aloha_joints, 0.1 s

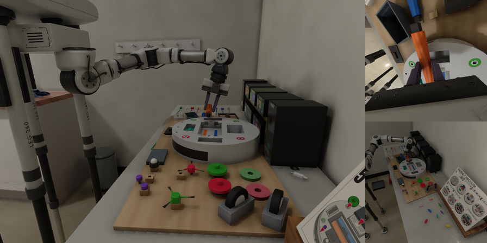R joints -66 103 93 90 72 101 66, 703 195 131, -25 1 -97, 97 0 -25, 26. Torso joints 639. Base. Camera 720 -696 339, -15 95 -29, 99 15 -2
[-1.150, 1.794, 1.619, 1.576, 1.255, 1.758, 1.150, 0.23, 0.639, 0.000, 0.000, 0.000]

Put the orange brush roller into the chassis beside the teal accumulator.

[-1.090, 1.795, 1.603, 1.675, 1.217, 1.735, 1.007, 0.00, 0.639, 0.000, 0.000, 0.000]
